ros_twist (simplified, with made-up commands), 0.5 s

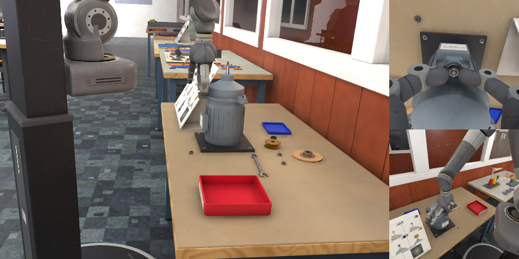R 482 49 205, 0 0 -100, 47 88 0, 12, tips 0 -20 158, 30 125 157, 0 16 161, -30 125 157. Base. Camera -317 -1035 488, 55 77 -31, 82 -57 4

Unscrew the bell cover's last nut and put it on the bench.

twist: {linear: {x: 0.000, y: 0.000, z: 0.000}, angular: {x: 0.00, y: 0.00, z: 0.00}}
gripper: {position: 0.003}
thumb: {thumb_x: 0.000, thumb_y: 0.008, thumb_z: -0.001}
index: {index_x: 0.000, index_y: 0.000, index_z: 0.000}
middle: {middle_x: 0.000, middle_y: -0.003, middle_z: -0.002}
ring: {ring_x: 0.000, ring_y: 0.000, ring_z: 0.000}
cmd_vel: {linear: {x: 0.000, y: 0.000}, angular: {z: 0.000}}
